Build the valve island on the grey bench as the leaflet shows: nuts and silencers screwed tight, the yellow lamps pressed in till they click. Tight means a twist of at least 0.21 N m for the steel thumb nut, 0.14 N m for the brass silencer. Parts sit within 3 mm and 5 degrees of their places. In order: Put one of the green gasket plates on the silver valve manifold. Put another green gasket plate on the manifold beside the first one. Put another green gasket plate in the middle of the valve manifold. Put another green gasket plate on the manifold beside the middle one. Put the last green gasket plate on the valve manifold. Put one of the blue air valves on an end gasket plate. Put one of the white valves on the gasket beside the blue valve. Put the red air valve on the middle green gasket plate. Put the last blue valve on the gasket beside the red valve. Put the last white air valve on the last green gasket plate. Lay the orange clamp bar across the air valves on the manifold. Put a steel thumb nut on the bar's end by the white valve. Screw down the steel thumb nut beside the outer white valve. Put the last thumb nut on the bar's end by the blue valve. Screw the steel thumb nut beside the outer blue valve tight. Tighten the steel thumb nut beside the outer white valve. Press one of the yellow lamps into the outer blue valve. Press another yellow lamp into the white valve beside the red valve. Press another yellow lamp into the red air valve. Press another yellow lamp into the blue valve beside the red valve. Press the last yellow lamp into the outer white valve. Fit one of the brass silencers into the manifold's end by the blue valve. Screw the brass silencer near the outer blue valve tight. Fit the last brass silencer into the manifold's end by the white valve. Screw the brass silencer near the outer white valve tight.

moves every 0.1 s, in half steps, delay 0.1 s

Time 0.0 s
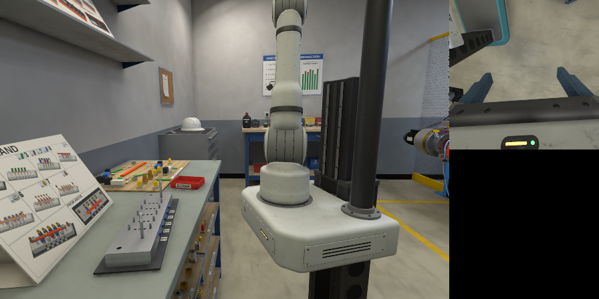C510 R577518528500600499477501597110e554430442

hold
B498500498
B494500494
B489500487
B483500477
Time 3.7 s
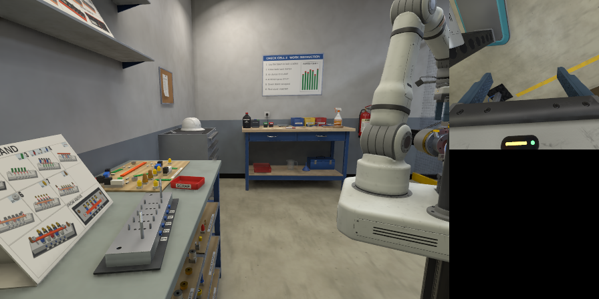C510 R726518492500600499552501585110e649430446

R500500500 B519519365
B521519359
B522519355
B522521355
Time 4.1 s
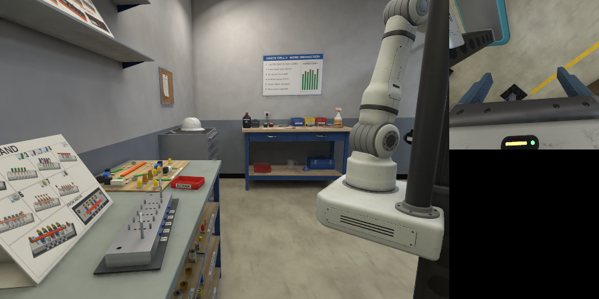C510 R732518478500600499571501571110e647430451

B522522355
B523520355
B523521354
B521524363
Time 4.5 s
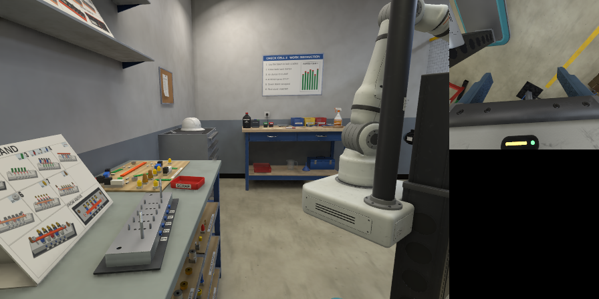C510 R736518463499600499586501552110e647430457

B520523367
B522520373
B518525387
B517527396
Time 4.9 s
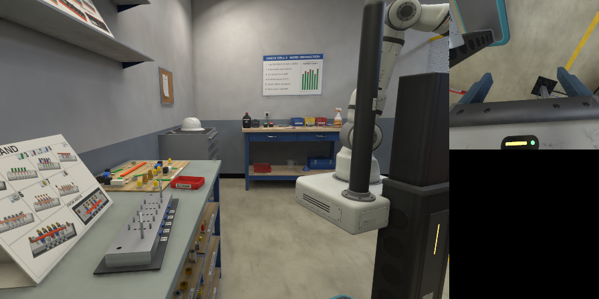C510 R736518448499600499594501533110e648430460

R496498493 B517524404
B514527415
B511529432
B509528446
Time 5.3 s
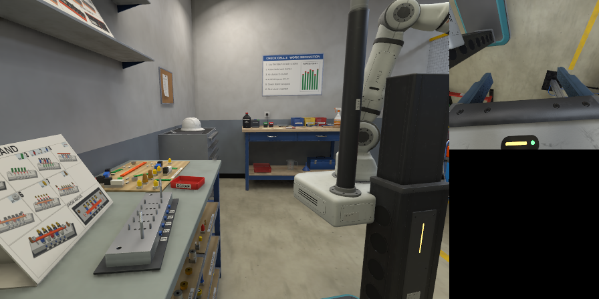C510 R733518434499600499599501517110e649430461

R504500504500498500500
B506531478
R496498498 B510531499
B515531513
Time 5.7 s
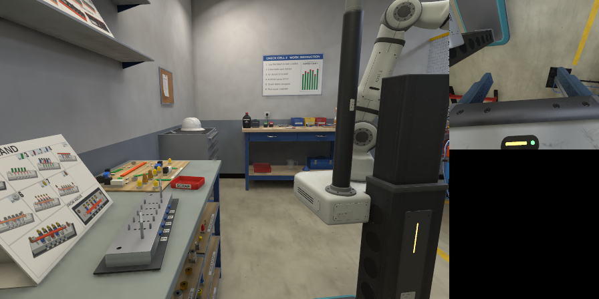C510 R732518428499600500599501511110e650430461

B521529517
R500500500 B526528525
B531527537
R498500505 B534526547
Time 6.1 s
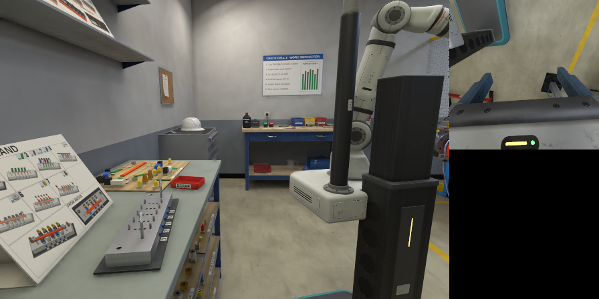C510 R732518446499600500598501520110e647430469

R499500503 B538524555
B542524566
R499498503 B545523574
B546520580
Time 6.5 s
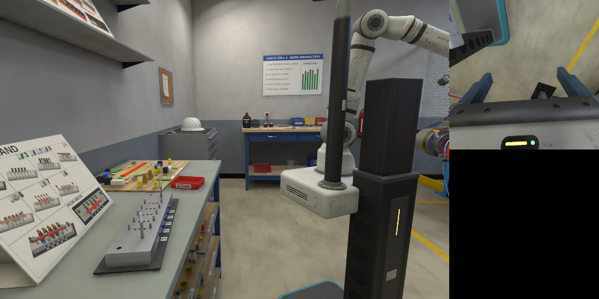C510 R726518478499600500593501537110e639430486

R502500502 B548518585
B549518588
R494498503 B548515589
B545511584
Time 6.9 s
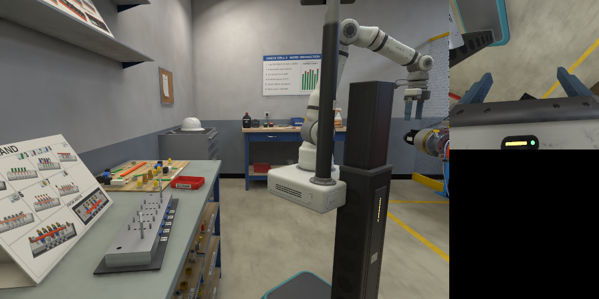C510 R714518516499600500583501556110e625430506

B547513584
B546513583
B541506572
B539506570
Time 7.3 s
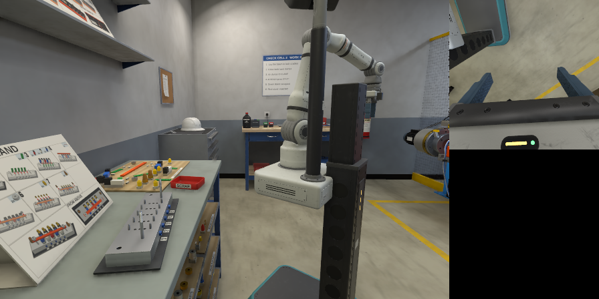C510 R686517558501600499564500576110e607430523

B539509563
B533505555
B528502550
R514508502 B525504544
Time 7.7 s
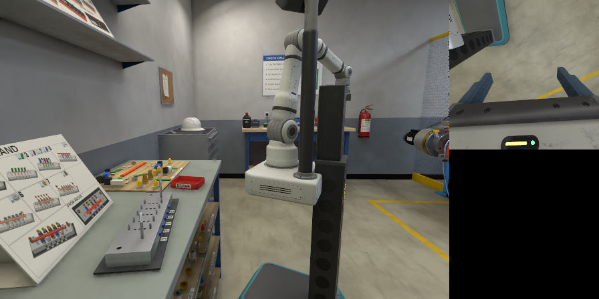C510 R664517581501600500550500586110e590430534

R494496495 B520504537
B513502529
B509502524
B504503516
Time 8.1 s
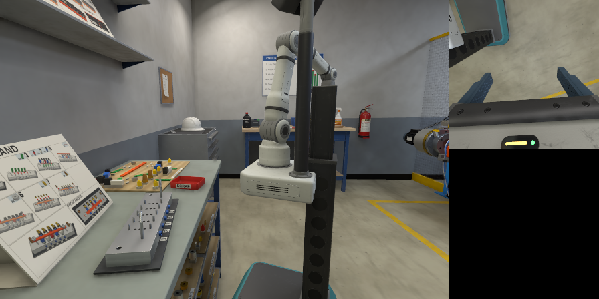C510 R650518594500600499540501591110e580430538

R496496495
B500502508
R504502500 B501503509
B501502508
